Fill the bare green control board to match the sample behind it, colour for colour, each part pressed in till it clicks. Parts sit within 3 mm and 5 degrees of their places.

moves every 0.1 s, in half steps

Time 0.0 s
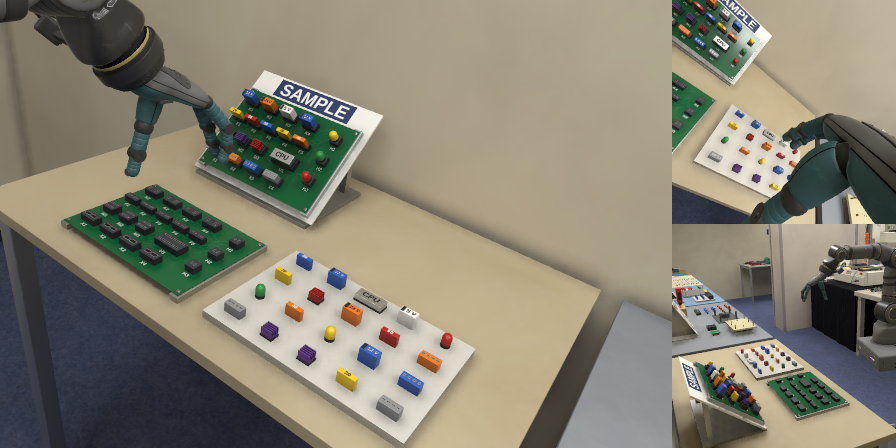C531 R468570391500600500578500562081t513490603i520589604m505590605e404533309

R502500500
hold
Ri501500500
Rm501500500
Ri502500500m502500500
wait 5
B505501505
B516504519
B531509537
B543514552
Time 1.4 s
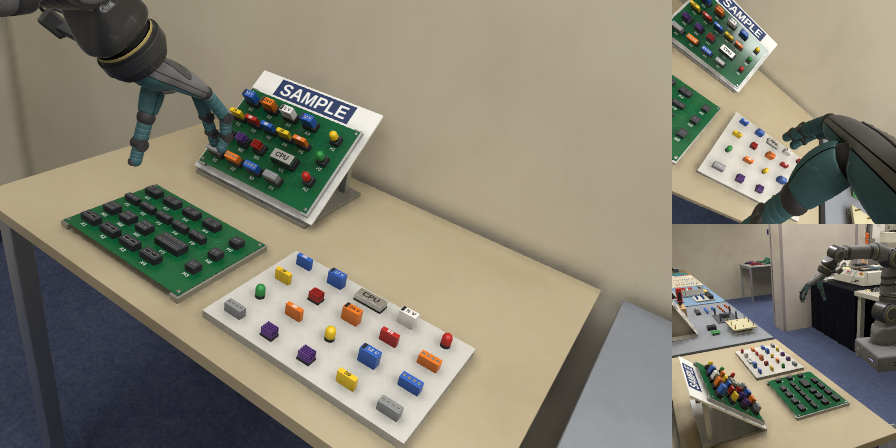C531 R466570400500600500575500566081t513490603i520589604m505590605e408533315

B550516561
B551516562
B546514556
B535511543
B521507526
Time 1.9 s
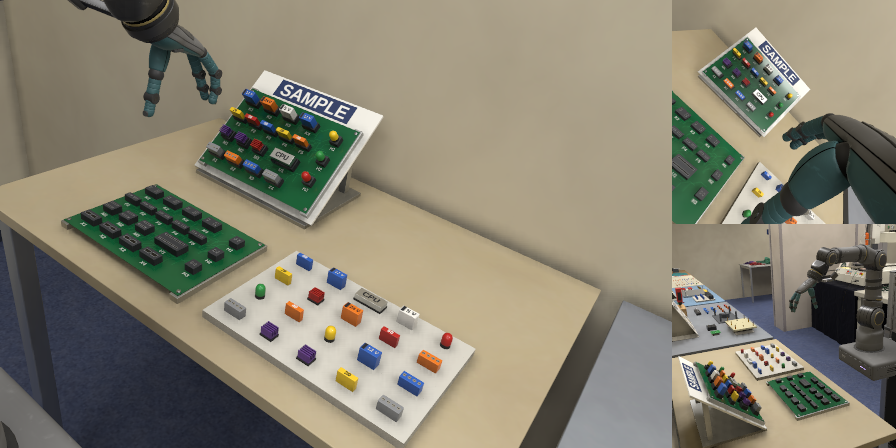C531 R458571435500600500560500580081t513490603i520589604m505590605e418533339

hold
hold
hold
hold
hold
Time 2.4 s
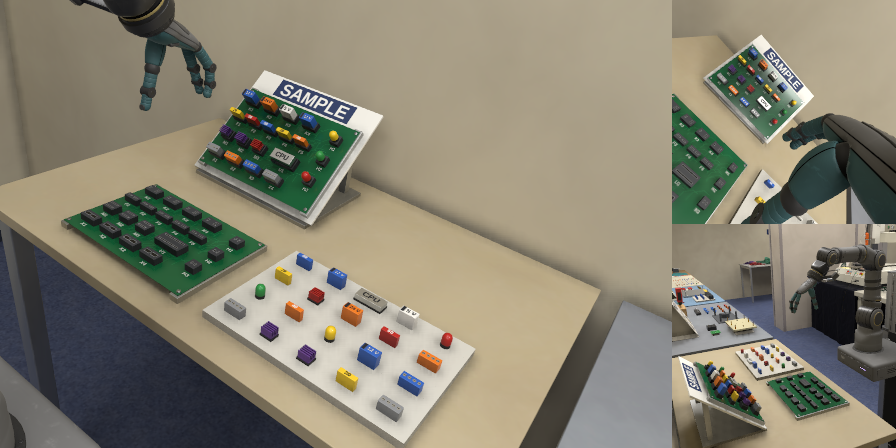C531 R457570437500600500559500581081t513490603i520589604m505590605e418533341

R516502490t500504501i500492501m500495500
R534504481t500510501i500487501m500489500
R561514463t500511501i500486501m500488500
R581526450t500513500i500489500m500488500
R589544436t500511500i500489500m500488500
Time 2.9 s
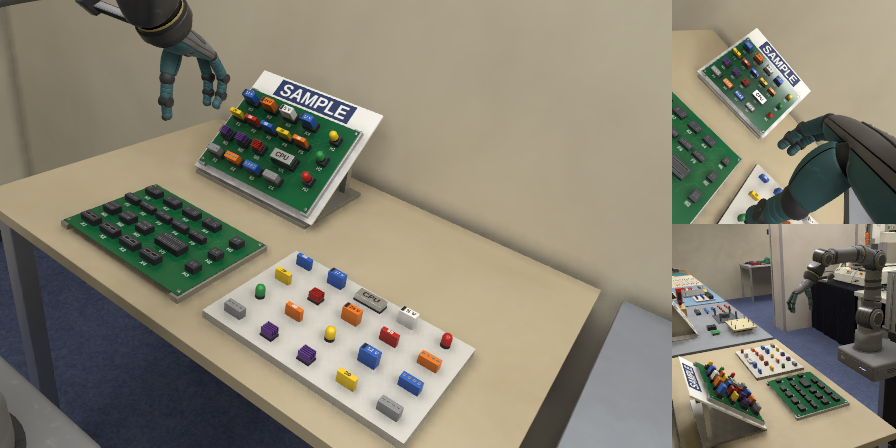C531 R464572433500600500559500581061t513501605i520574606m505577605e418533339

R590562430t500511500i500490500m500488500
R582582430t500511500i500496500m500489500
R571598436t500504500i500496500m500495500
R555612445t500503500m500497500
R541622457t500499500i500499500
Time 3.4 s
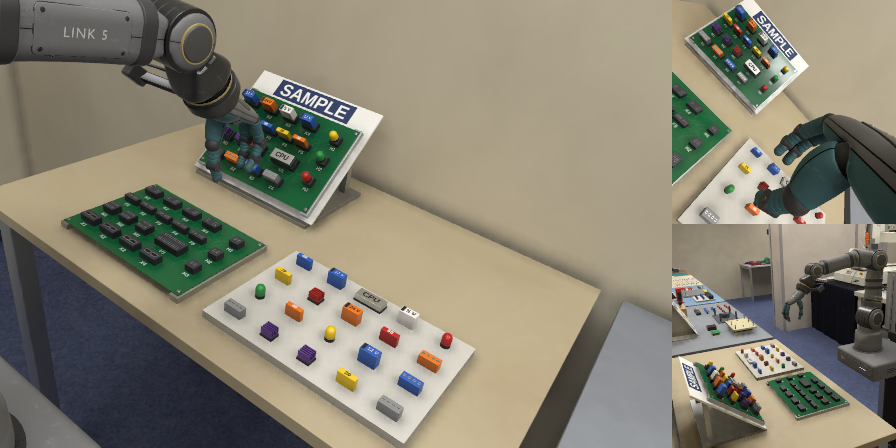C531 R479588420500600500558500581038t513513605i520564606m505564605e418534336

R527620471t500507499i500496499m500495499
R518610480500502500500t500502500i500499500m500499500
R510584490t500505499i500497499m500498499
R506560494t500499500i500501500m500502500
R502534498
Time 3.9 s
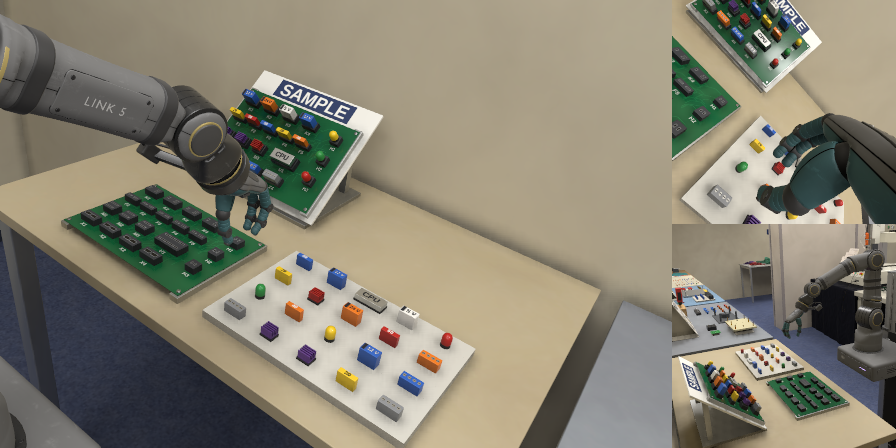C531 R483608416500600500559500581031t513517604i520561605m505561605e420533339

hold
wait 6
R502498502
hold
hold
hold
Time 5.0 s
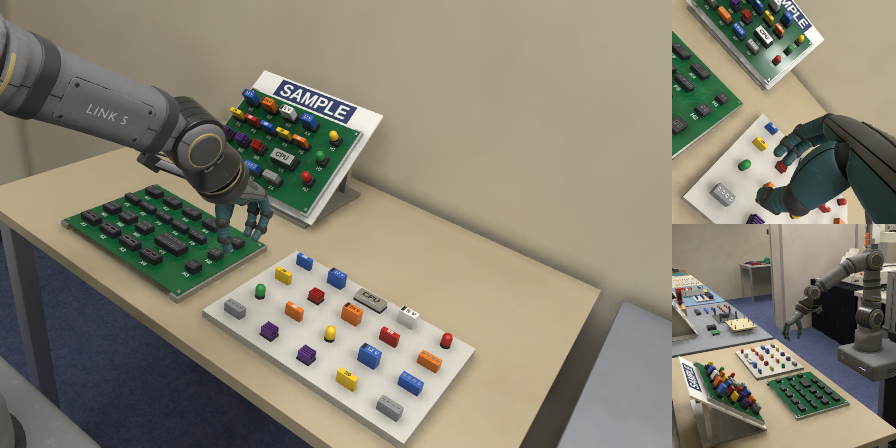C531 R483610416500600500559500581034t513516604i520563605m505563605e421533340

R502502500
R502510500e502508500
R502524500e502524500
R502542500e502540502
R502558502e502550504
R502566502e502554506
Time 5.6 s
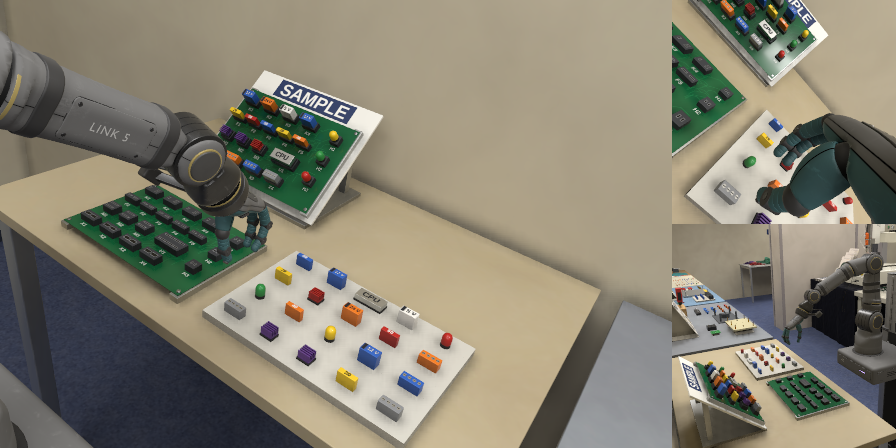C531 R483616416500600500559500581034t513516604i520563605m505563605e421538340

R502562500e502556504
R500560500e500556500
R500556500e500556498
R500554500e500556500
R502552500e500556500
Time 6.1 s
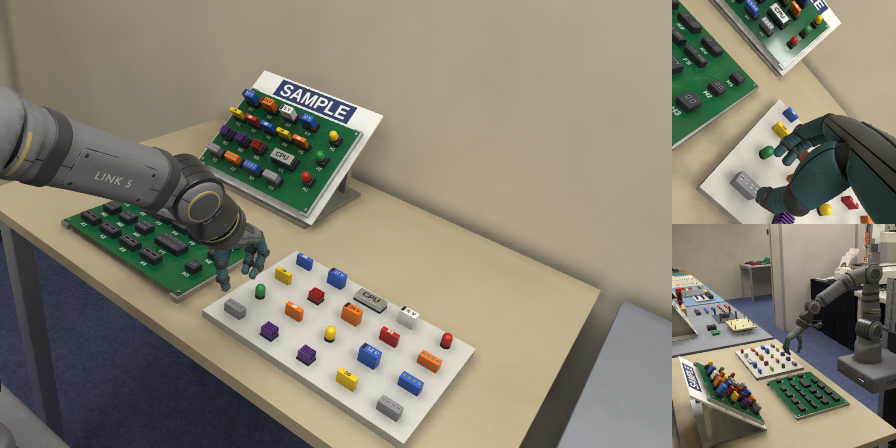C531 R483628416500600500559500581034t513516604i520563605m505563605e421549340

R502546500e498556496
R502532500e498544496
hold
hold
hold
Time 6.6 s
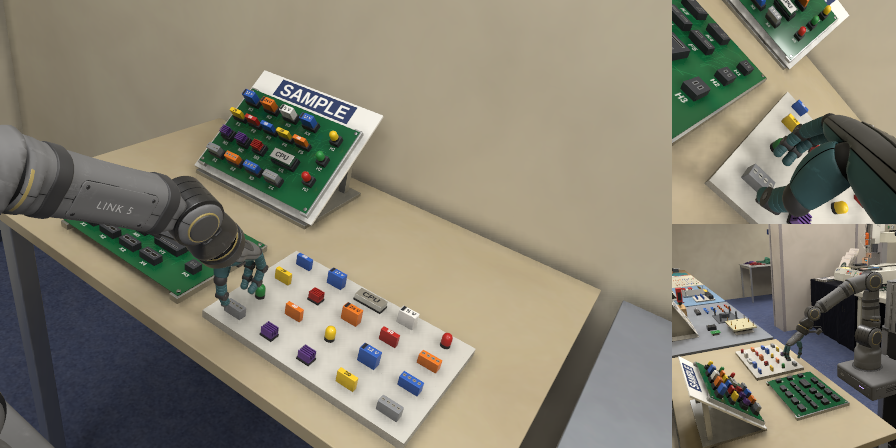C531 R483634416500600500559500581034t513516604i520563605m505563605e421557340

hold
R500516500t500504500i500497500m500497500
R498530500t500505500i500496500m500496500
R498536500i500496500m500496500
R500534498t500504500i500496500m500496500
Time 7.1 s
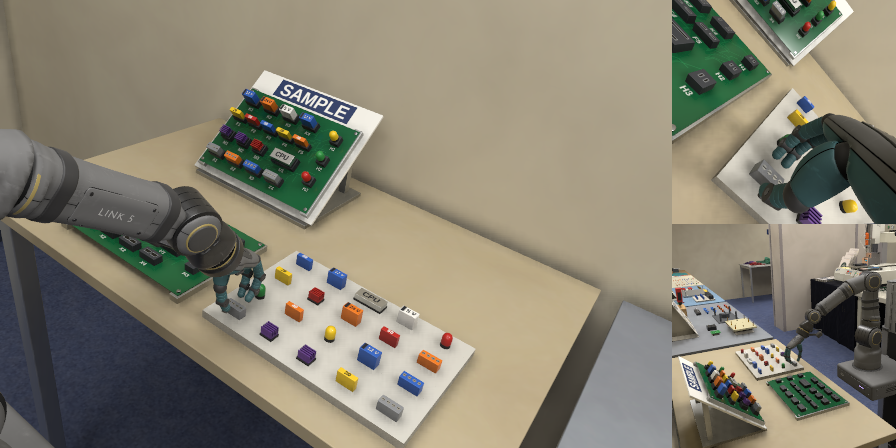C531 R483638416500600500559500581026t513520604i520559605m505559605e422557341

R502522498t500503500i500496500m500496500
Rt500503500i500496500m500496500
Rt500503500i500496500m500496500
R500502500t500504500i500496500m500496500
Ri500496500m500496500
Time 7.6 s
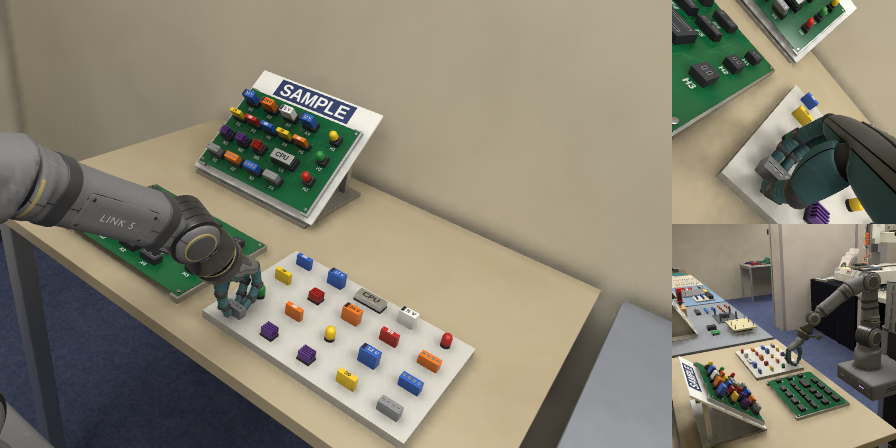C531 R483640415500600500559500581015t513525604i520553605m505553605e422557342

R500498500t500504500i500495500m500496500
R502488500t500504500i500495500m500496500
R498476504t500499500i500499500m500495500
R484462520t500504499i500498499m500499499
R463452541t501512496i499495498m500496498
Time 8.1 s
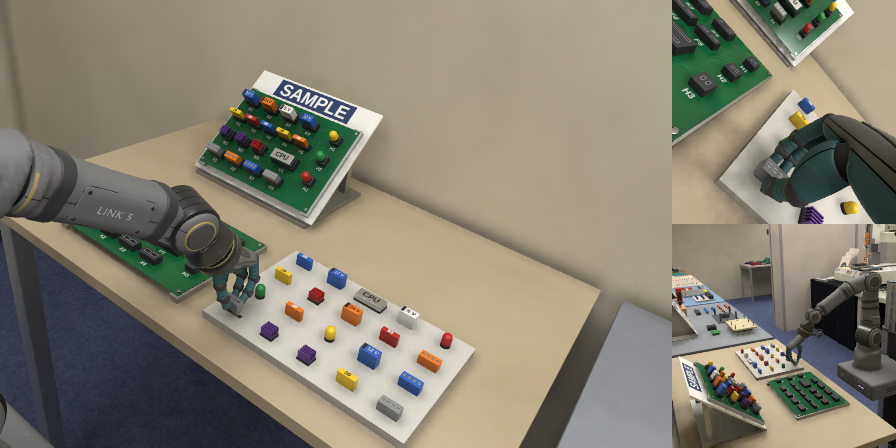C531 R481636417500600500559500581012t513526605i520550605m505550605e422557341

R436454569t502520493i498492497m500494496
R416460588
R402470598i498491496m499492496
R394478602
R388484599500502500500
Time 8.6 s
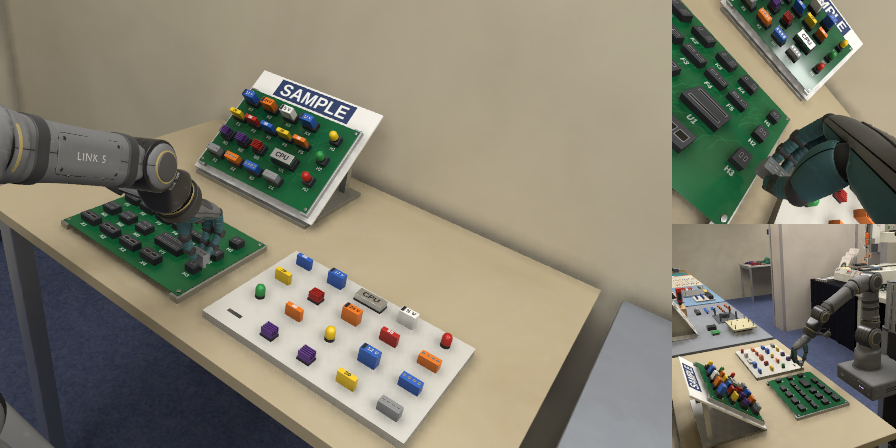C531 R464629434500600500559500581009t513528604i519549605m505549605e420557344

R384488597i499491497
R380492593
R378496587
R374500583
R370502577
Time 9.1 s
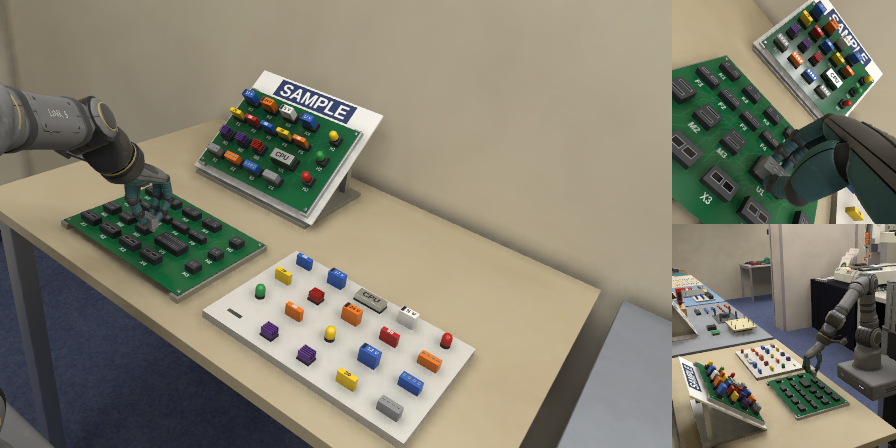C531 R440628452500600499560500580009t513528604i520550605m505549605e422558354

R368506573502502502500
R370512569
R383518559
R403524548500502500500
R435524531
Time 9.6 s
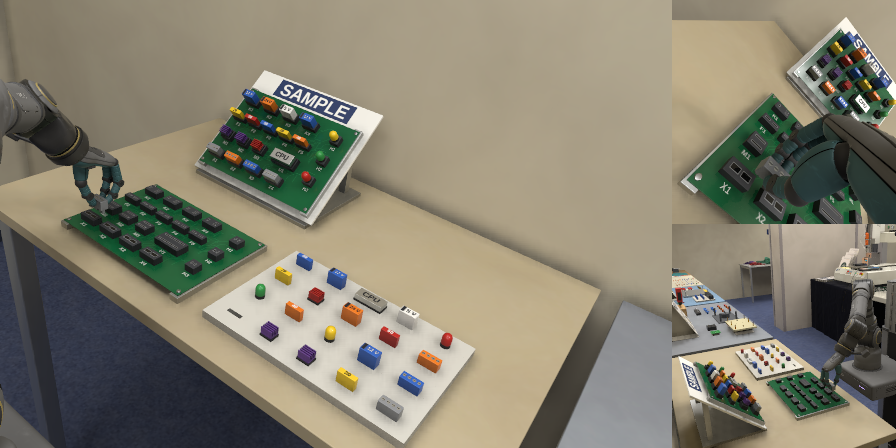C531 R416631465500600499561501579009t513528604i520550605m505549605e421562368

R466522515
R486514506
hold
hold
hold
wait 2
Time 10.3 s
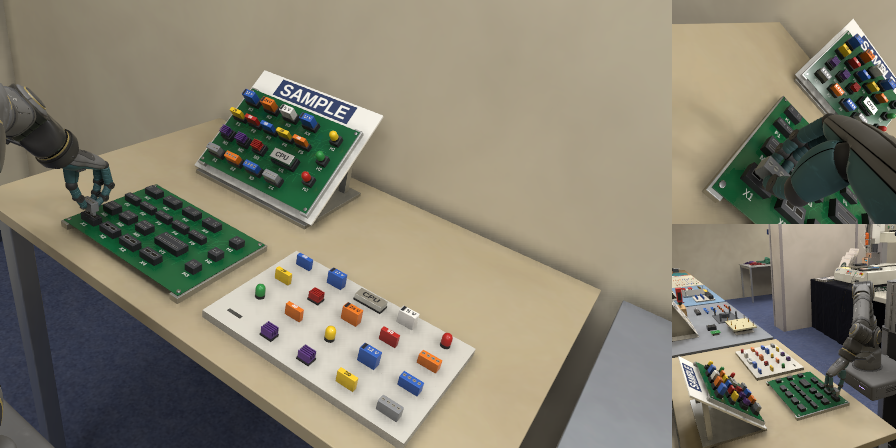C531 R413634466500600499561500579009t513528604i520550605m505549605e420564372

hold
R504500498t501517494
hold
hold
R502498498
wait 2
R502500500506496502500
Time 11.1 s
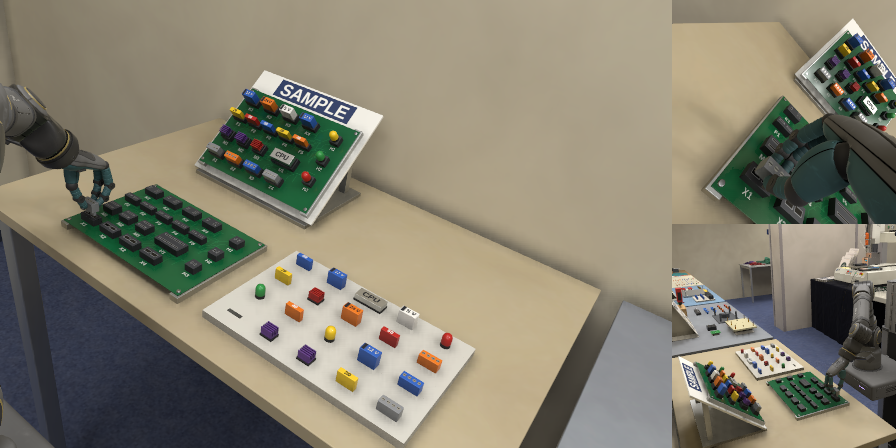C531 R413634466500600499561500579009t513528604i520549605m505549605e420563371

R502502500510492504500
R502506498
R502510498506494504500
R502514500
R502520500
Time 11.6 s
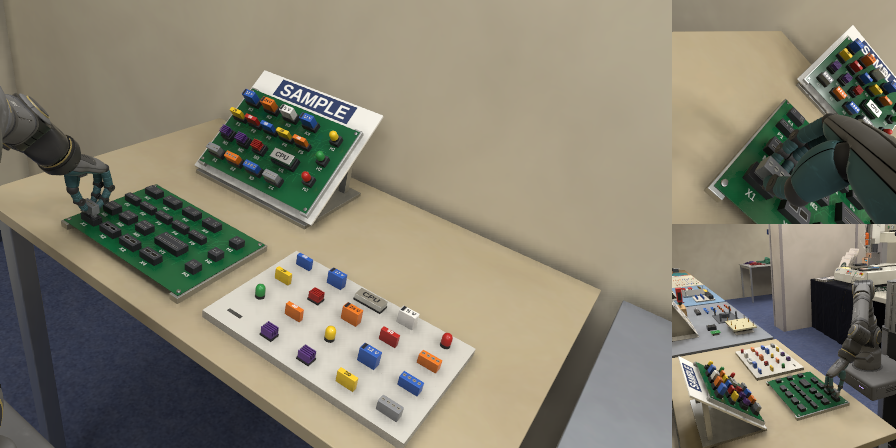C531 R413635466498600504558498582009t513528604i520549605m505549604e420563370

R502524500
R502526498
R502526500
R502520500
R502504500
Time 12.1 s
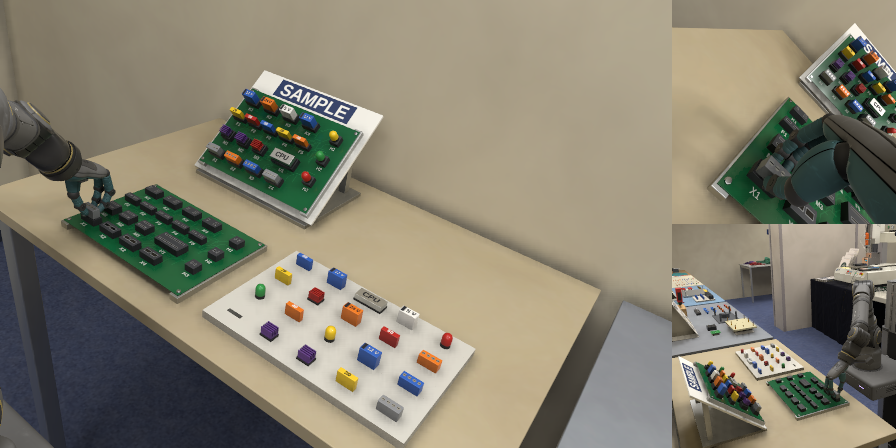C531 R413637466498600505558497582009t513528604i520549605m505549604e420563370

R502496498498500500500
R502494498
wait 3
R502498500t500513496i499493498m500494498
R502500500t500505499i500497499m500498499
Rt500499500i500501500m500501500
R502496500t500499500m500501500
